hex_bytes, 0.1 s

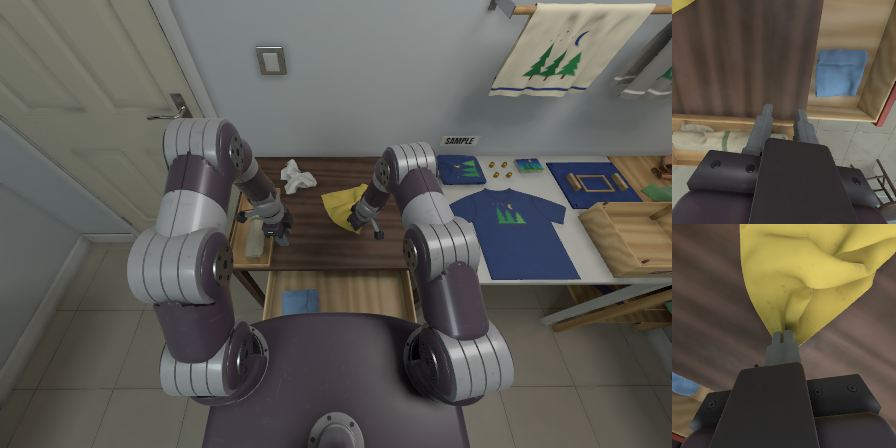R 74 820 515, -16 97 20, 78 0 63, 3. L -161 731 417, 11 99 -1, -11 0 -99, 31. Base. Head 0 57. Camera 1632, 0 84 54, 100 0 0

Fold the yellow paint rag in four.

7457F27CF8357ED74FF0E80D7AB7F97F2820813AC1800800800800800
